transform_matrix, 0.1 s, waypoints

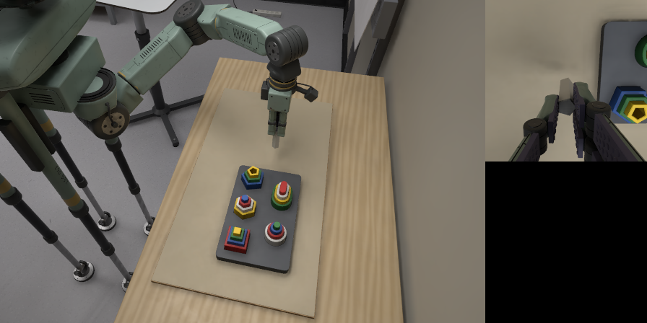R 705 33 148, 0 0 -100, -5 -100 0, 14. Base. Camera 724 -617 820, -10 61 -79, 98 17 0
matrix: 0.999 -0.046 0.003 0.705 -0.046 -0.999 0.003 0.033 0.003 -0.003 -1.000 0.148; gripper: 0.014
base: 0.000 0.000 0.000

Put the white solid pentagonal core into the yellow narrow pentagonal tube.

matrix: 0.981 -0.193 -0.005 0.687 -0.193 -0.981 0.001 -0.010 -0.005 0.000 -1.000 0.161; gripper: 0.008
base: 0.001 0.000 0.000
